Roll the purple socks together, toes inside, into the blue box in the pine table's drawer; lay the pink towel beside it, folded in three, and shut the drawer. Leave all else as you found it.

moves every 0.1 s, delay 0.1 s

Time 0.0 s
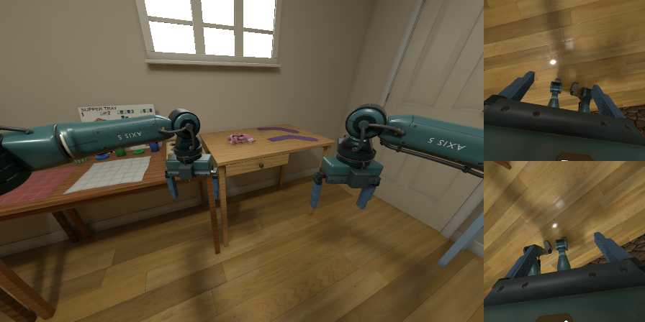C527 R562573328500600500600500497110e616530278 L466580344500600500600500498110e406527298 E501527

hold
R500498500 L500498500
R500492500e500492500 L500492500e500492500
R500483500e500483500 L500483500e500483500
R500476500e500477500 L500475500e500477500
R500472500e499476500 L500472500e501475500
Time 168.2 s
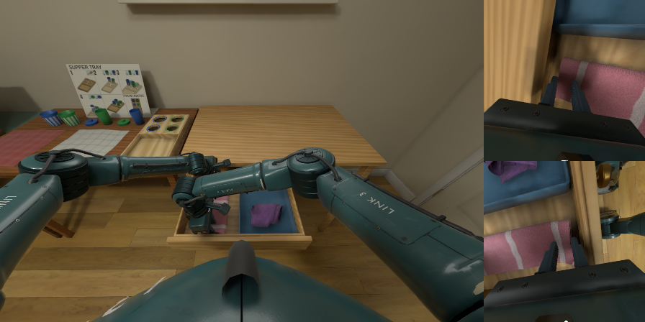C543 R476637313519598500500500400026e535560305 L474638371520583551500552415026e410559301 E500543

R528471496 L490469486
R533473492499500502482 L488467486e479478492
R533478485499500506500 L483462484
R530483478499500509474 L480459482499500501500
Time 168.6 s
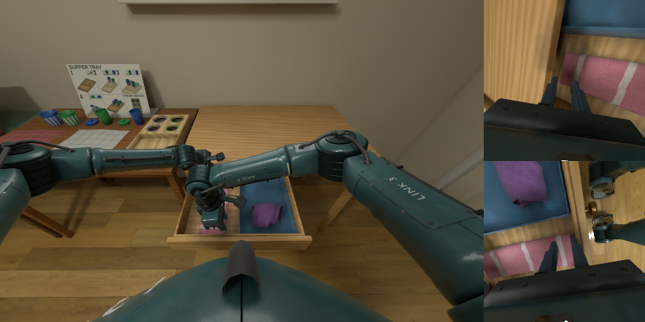C543 R489625309515599500500500400016e553551310 L468622364520583552500553415026e398549296 E500543

R524489471499500510500 L475459479495499502500
R519493467500500510500 L469459476490499503500
R512499466500500507500 L464462474482498506500
R507504465499500504500 L460465472476498508500
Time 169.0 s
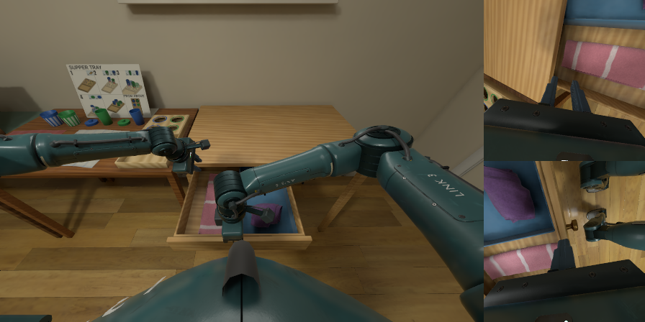C543 R497621298503600501500501400000e566550309 L457608356516588544499544410026e390541291 E500543

R502506469499500502500 L462470472473498509500
R501506472 L464474473473497509500
R500504479 L473479479478498507500e503485501
R500503486 L482486486485499505500e504488502
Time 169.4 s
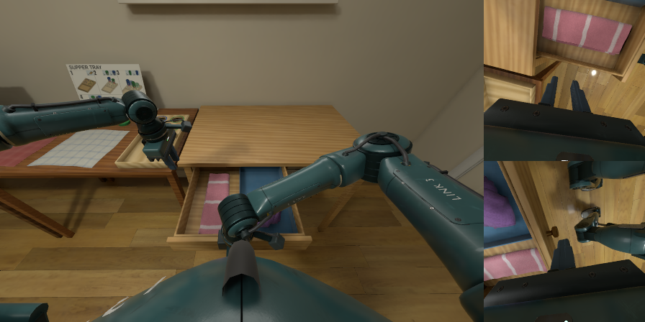C543 R498624285500600500500500400000e568553309 L442595345504599510500510401026e387532287 E500543

L490493493492499503500
hold
R500500500
hold
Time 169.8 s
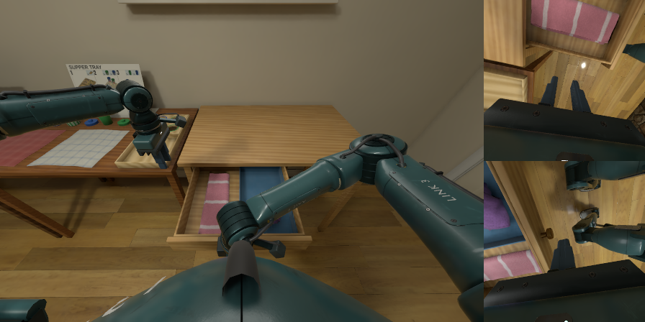C543 R498624283500600500500500400000e567555309 L438592343500600500500500400026e387529287 E500543

hold
hold
L500501501
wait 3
R500505501
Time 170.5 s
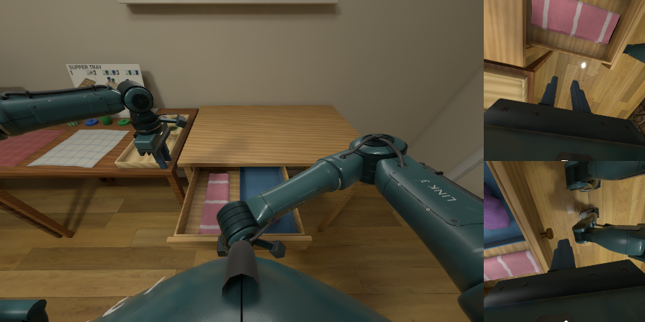C543 R498624283500600500500500400000e567555309 L438593343500600500500500400026e388529287 E500543

R500511501
R500521502
R500528504e498512497
R500532506e498513497
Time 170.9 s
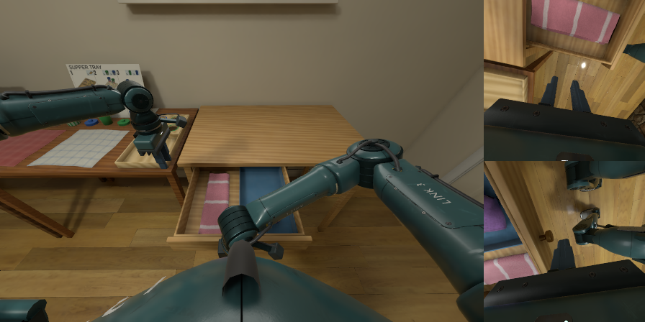C543 R498630284500600500500500400000e567557308 L438593343500600500500500400026e388529287 E500543

R499531509
R500525513
R500517519
R500509528502500500500
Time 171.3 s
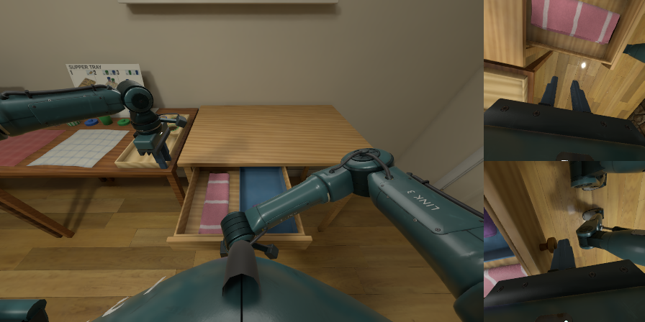C543 R498642288500600500500500400000e566562307 L438593343500600500500500400026e388529287 E500543

R500504537505500500500
R500502546508500500500 L500501501
R500501553511501500500
R500501557513501501500
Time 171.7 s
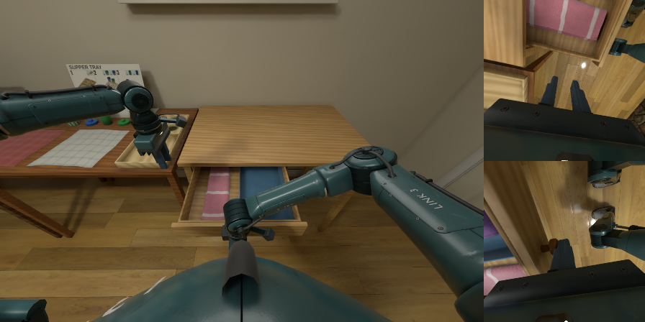C543 R498643303500600507501507400000e567561307 L438593343500600500500500400026e388529287 E500543

R499500559514500501500
R499500559514500500500
R499499559514500500500e493494502
R499498558514500500500e492494502
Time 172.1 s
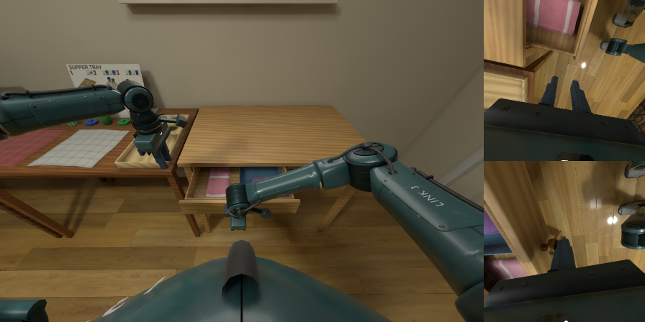C543 R498643326500597525500525403000e566559308 L438593343500600500500500400026e388529288 E500543

R499498556514500500500e490495502
R499497554513500500500e490499501
R499497552512500500500
R499497547511500500500
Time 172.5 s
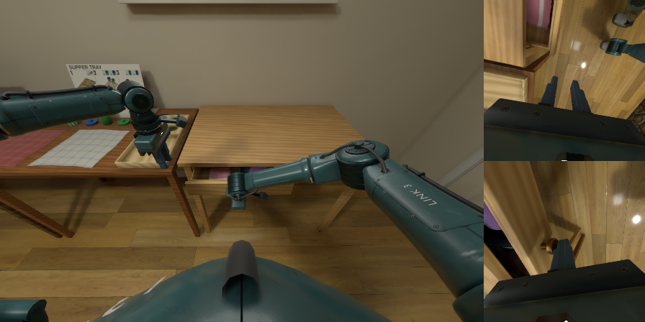C543 R498644348500591541500541409000e562558308 L438593343500600500500500400026e388529287 E500543

R499497542510500501500
R499497535507500501500
R499498529504500500500
R499498523
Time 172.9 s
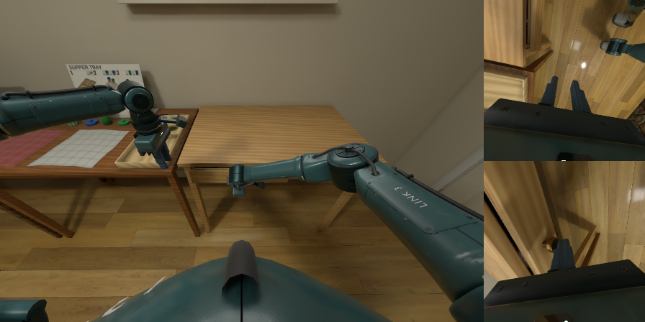C543 R498643364500586551500551414000e558560308 L438593343500600500500500400026e388529287 E500543

R499499517
R499499512
R500499508
hold
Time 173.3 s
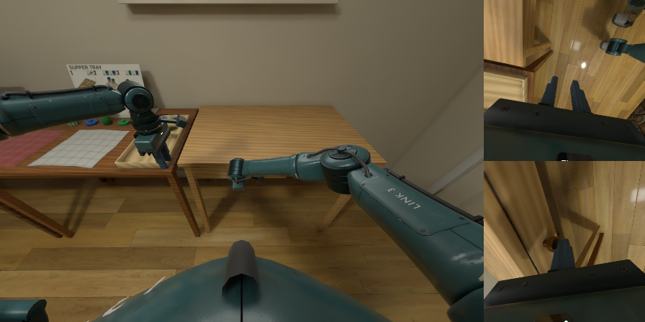C543 R498643370501586551500551414000e554561308 L438593343500600500500500400026e388529288 E500543

hold
hold
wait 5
R500498501502499500512
R500495495502499500532
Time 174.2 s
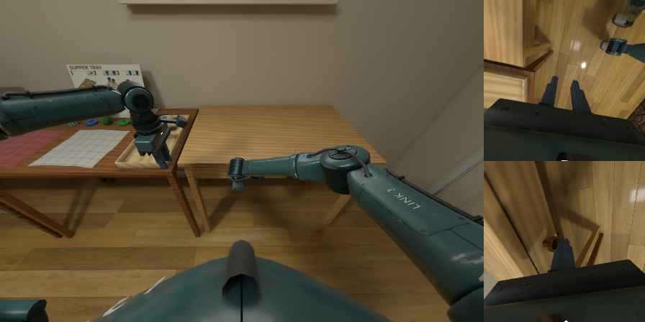C543 R498643370501586551500551414000e554561308 L438593343500600500500500400026e388529288 E500543

R502490484
R505483476500500500533
R513480468496500500500
R520475466493500500523
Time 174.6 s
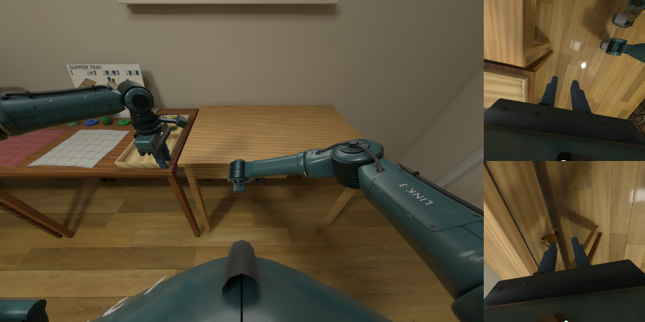C543 R499638363500586551500551414033e559558309 L438593343500600500500500400026e388529287 E500543

R527468466490500500500e539470500
R532463467488500499516
R535461469486501499500
R535461469486500499509
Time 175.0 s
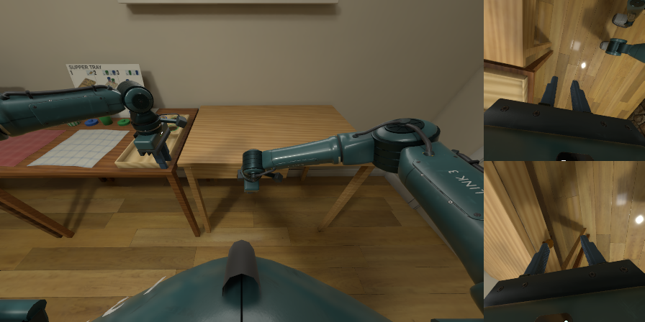C543 R510624350500592540500540408063e574546308 L438593343500600500500500400026e388529287 E500543

R533463470487500499500
R529468473488500499500
R523476479490500500500
R515485485493500500500
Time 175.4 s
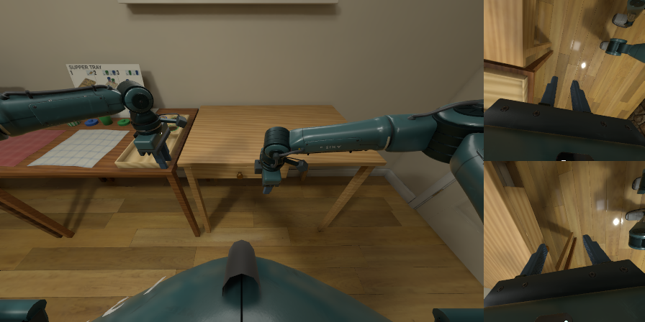C543 R523609340500597524500524403070e589536304 L438593343500600500500500400026e388529287 E500543

R508493491
R503498496
hold
hold
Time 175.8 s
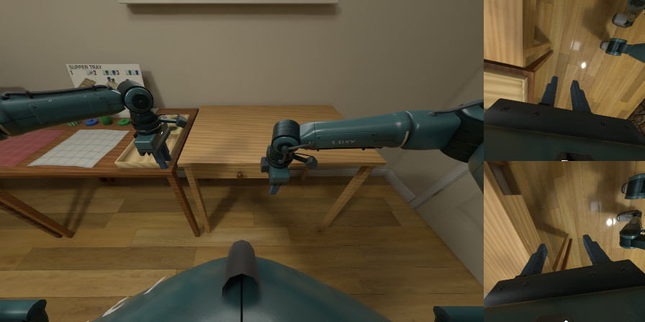C543 R526606337500598520500520402070e594534301 L438593343500600500500500400026e388529287 E500543

hold
hold
hold
hold
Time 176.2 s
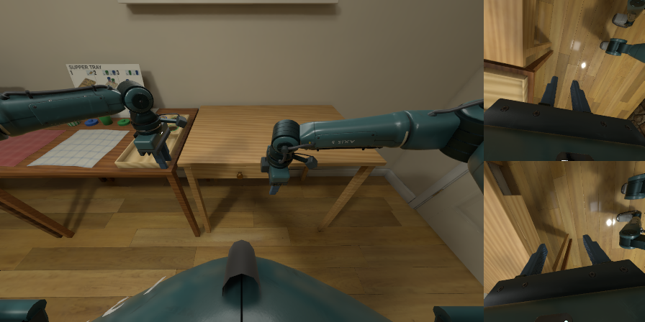C543 R526606337500598520500520402070e594534301 L438593343500600500500500400026e388529287 E500543

hold
hold
hold
hold
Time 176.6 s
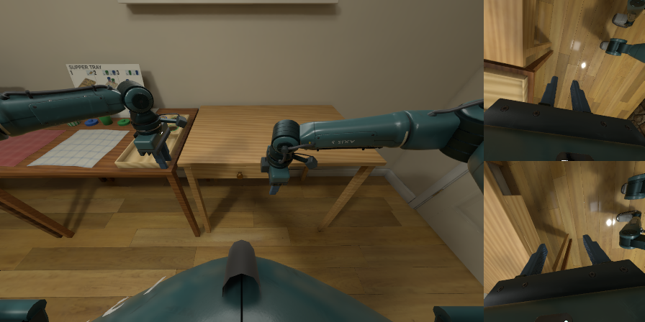C543 R526606337500598520500520402070e594534301 L438593343500600500500500400026e388529287 E500543

done
